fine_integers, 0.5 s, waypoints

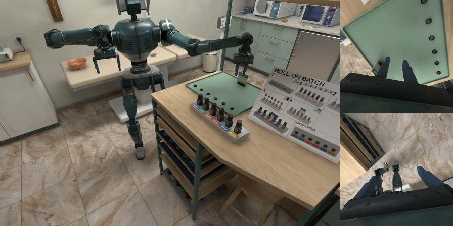R 366 -199 232, 0 0 -100, 0 -100 0, 110. L 481 579 146, 0 0 -100, -33 -94 0, 34. Base. Camera 1470 -74 685, -79 16 -60, 22 97 -4
36595,-19925,23194,-31405,0,-3,11000,48105,57943,14635,30955,-5233,-34,3384,0,0,0

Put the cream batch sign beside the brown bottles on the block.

36573,-19937,23183,-31413,-1,9,11000,39537,66848,13332,31200,3952,-14,3384,1,-5,0
